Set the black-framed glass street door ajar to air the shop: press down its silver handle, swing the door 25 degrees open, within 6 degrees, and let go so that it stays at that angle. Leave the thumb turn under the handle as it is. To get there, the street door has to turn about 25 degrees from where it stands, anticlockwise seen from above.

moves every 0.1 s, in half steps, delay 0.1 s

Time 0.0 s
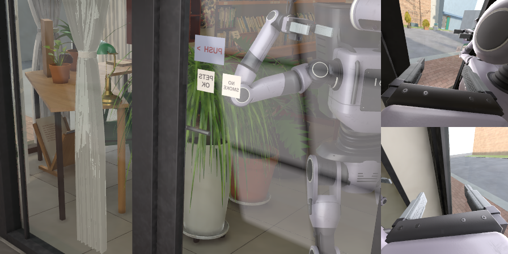C516 R604536644548508413413491451094e546594676 L696543647403511477477503597094e786599647

hold
R499508497500494496500
R497518493502486489500
R493536489503478481500
R491550487505472473500
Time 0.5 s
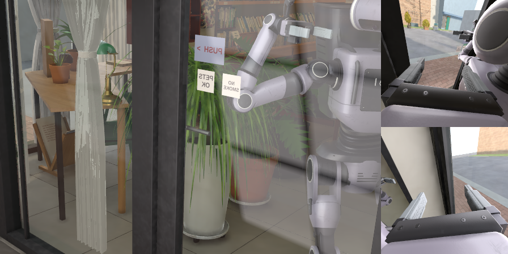C516 R603538643555505416416497445094e548599674 L696543647403511477477503597094e786599647

R486568496509470463500
R479586508514472455500
R467592519520484449500e609624519
R451586528524500447500e594604564
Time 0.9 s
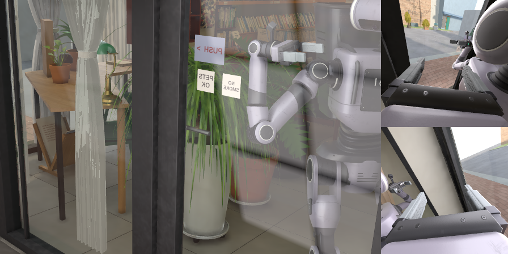C516 R599555643570492429433525430094e567625665 L696544647403511477477503597094e786599647

R440572535526516448500e575580592
R435556535526526450500e555554585
R433544536526534455500e542536588
R428534535524540458500e536524589
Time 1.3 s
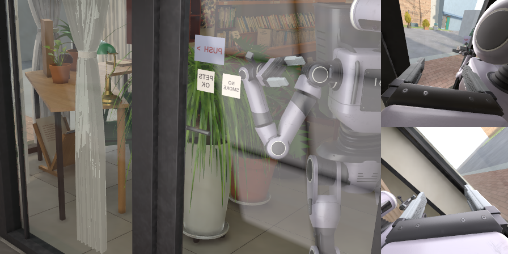C516 R586569651554482418442562448094e584643682 L696544647403511477477503597094e786599647

R424530537521544463500e531514574
R420528537519548467500
R416530539515552472500
R414536543515556476500
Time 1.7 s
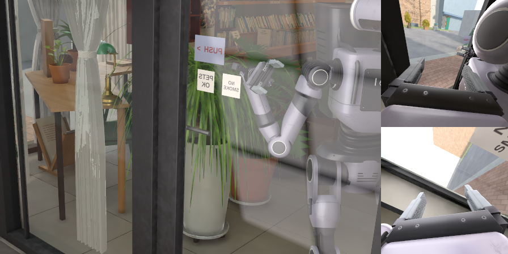C516 R569576659517486402449583479094e591647698 L696543647403511477478503597094e786599647

R411544548513558482500
R410552552514560490500
R415564560519560493500e539510506
R422574567524556492500
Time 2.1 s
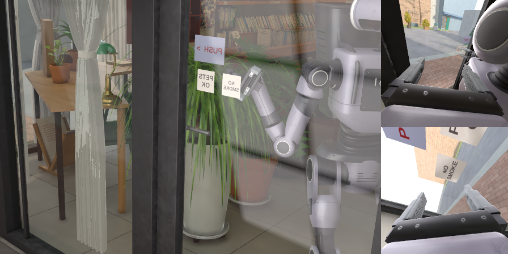C516 R549587670472497404456589510094e598649705 L696544647403511477477503597094e786599647

R434582574526554488500
R447588580527552484500
R461590581524550477500
R467590583520550472500e547502497
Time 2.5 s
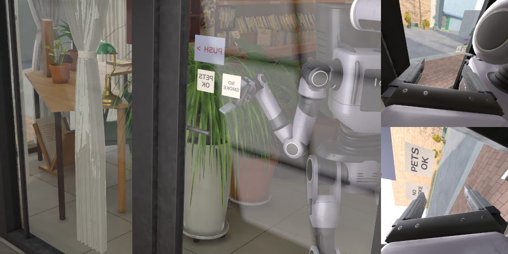C516 R536605687437519424476588542094e609650707 L696544647403511477477503597094e786599647

R475580574512546470500e528504478
R483566558504540472500e511506464
R487552539498532477500e502506463
R490538524495524482500e500504474
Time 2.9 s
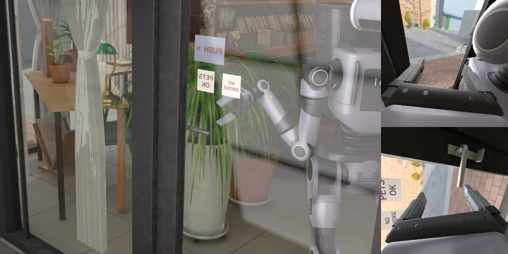C516 R531621702423539449510586551094e616651703 L696544647403511477477503597094e786599647

R493522512495514490500e500500488
Re500500496
hold
hold
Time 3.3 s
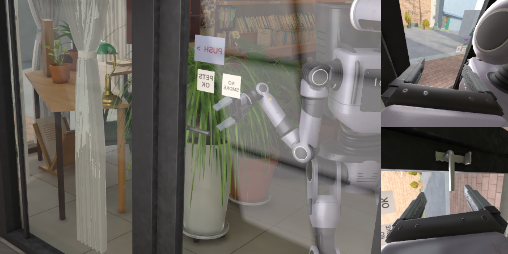C516 R530625704421542455520586547094e616652699 L696544647403511477477503597094e786599647

hold
R497502501501500498465
R488510497498502496500
R476522492493502496500
R468536491486504491500
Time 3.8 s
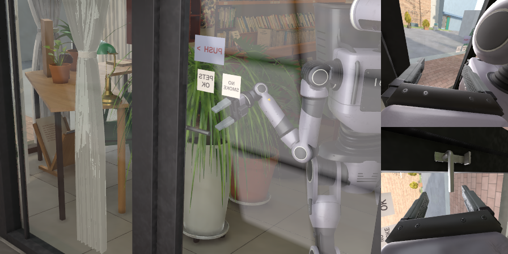C516 R528627704422543455522586545067e615652699 L696543647403511477477503597094e786599647

R461546494481506488500
R456544487485504490500
R454536478492502495500
R458528476
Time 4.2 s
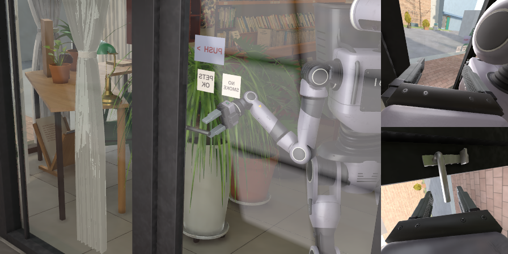C516 R519636701423543453529589535059e612652695 L696543647403511477477503597094e786599647

R465520480
R474514486e486498484
R483510489
R492504495
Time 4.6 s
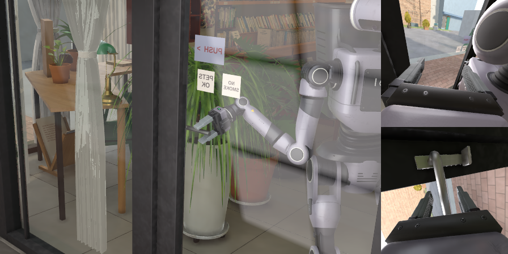C516 R512640697423544453529589534059e609651692 L696543647403511477477503597094e786599647

hold
R500500500
R500500500501500498460
R500500500501500498460
R500500500500500500460
